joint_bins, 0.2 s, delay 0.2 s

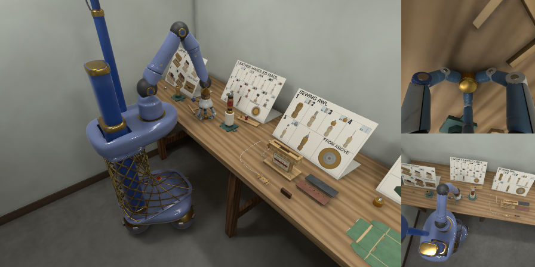R joints 3 34 -10 129 19 18 -28, 399 -70 804, 0 0 -100, 100 -3 0, 31, tips 0 -23 133, 20 12 133, -21 12 132. Torso joints 534. Base. Camera -375 -1141 1659, 45 66 -60, 82 -58 -3

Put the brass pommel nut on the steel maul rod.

125 125 125 128 129 131 127 21 128 129 127 127 127 127 130 127 127 128 128 128 128
